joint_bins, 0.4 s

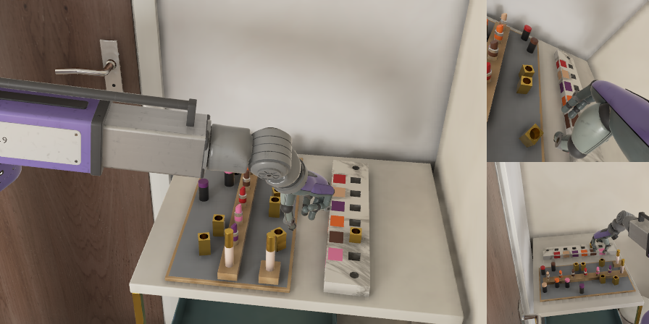R joints -23 82 135 30 -58 -56, 639 345 901, 0 0 -100, 38 93 0, 32, tips 15 24 122, 24 72 123, 7 71 123, -8 31 75, -18 32 66. Torso joints 690. Base. Camera 874 -530 1619, -31 77 -55, 93 37 0

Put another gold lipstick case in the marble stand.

123 122 92 108 153 174 88 128 128 128 128 128 128 128 128 128 128 128 129 128 128 132 128 128 128 128
